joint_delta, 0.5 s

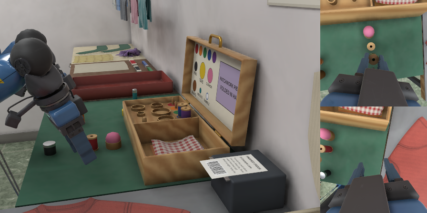R joints 29 -5 124 16 -105 -43, 413 -333 853, 32 12 -94, 34 -94 0, 60. L joints -55 8 108 -15 -96 34, 389 -125 852, 39 -11 -91, -28 -96 0, 29. Torso joints 642. Base. Camera 453 -1056 1177, 17 94 -31, 98 -19 -3

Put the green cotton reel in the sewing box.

L646565490597484266471 B500500500
